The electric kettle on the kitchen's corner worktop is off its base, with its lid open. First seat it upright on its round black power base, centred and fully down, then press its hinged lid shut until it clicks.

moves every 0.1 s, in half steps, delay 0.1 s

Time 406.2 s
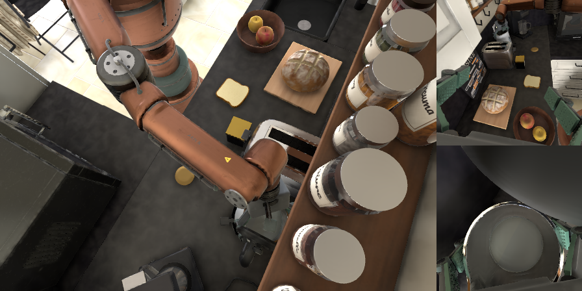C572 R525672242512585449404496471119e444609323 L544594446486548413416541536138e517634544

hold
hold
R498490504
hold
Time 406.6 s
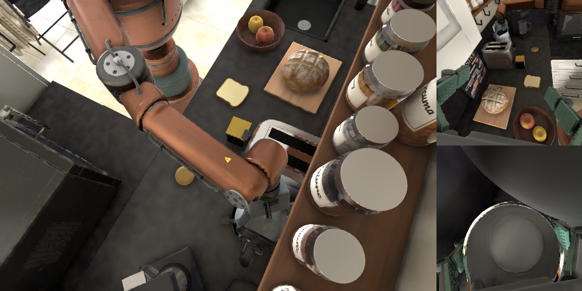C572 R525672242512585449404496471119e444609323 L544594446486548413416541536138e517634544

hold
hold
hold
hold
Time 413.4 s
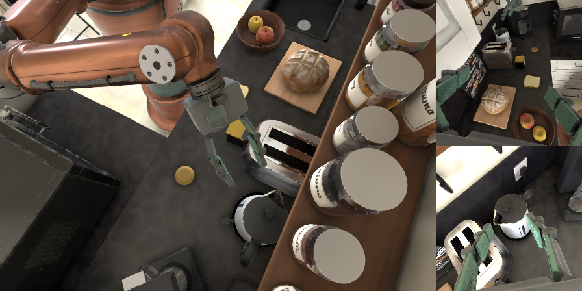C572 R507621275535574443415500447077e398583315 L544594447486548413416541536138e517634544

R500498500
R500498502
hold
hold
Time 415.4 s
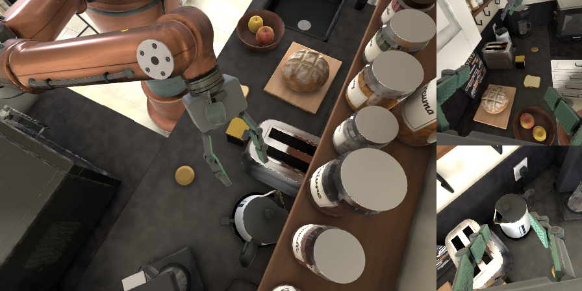C572 R507621276535574443415500447081e398583315 L544594446486548413416541536138e517634544

done
